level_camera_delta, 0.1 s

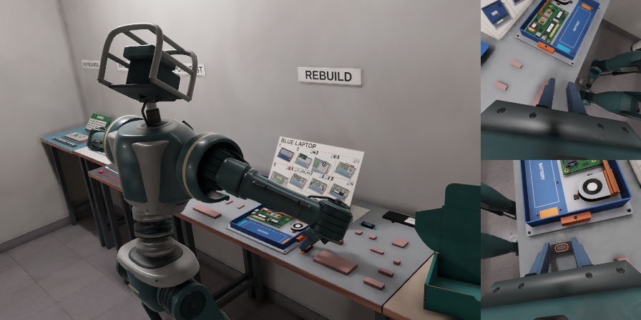R 144 788 1254, -43 79 44, 72 1 70, 39. L -209 700 1545, 55 77 -33, -52 0 -85, 23. Base. Camera 811, -4 34 94, 99 11 0

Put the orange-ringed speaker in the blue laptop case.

R494469504500500500490 L500500500 B500500500
